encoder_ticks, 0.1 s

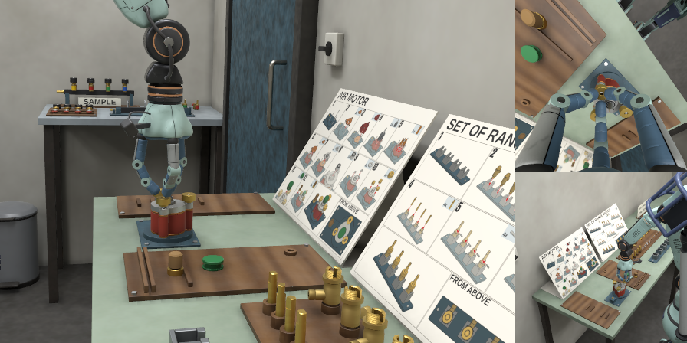R joints 1 9 128 0 35 -105, 351 -7 98, 0 0 -100, -24 97 0, 12, tips 0 -14 146, 12 7 147, -12 7 147. Torso joints 277. Base. Camera 225 -1052 364, 27 94 -22, 96 -26 4
2061,2155,3500,2053,2450,849,12,0,-14,146,12,7,147,-12,7,147,277,0,0,2048

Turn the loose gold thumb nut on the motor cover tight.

2061,2155,3500,2053,2450,850,3,0,-8,144,5,3,143,-5,3,143,277,0,0,2048
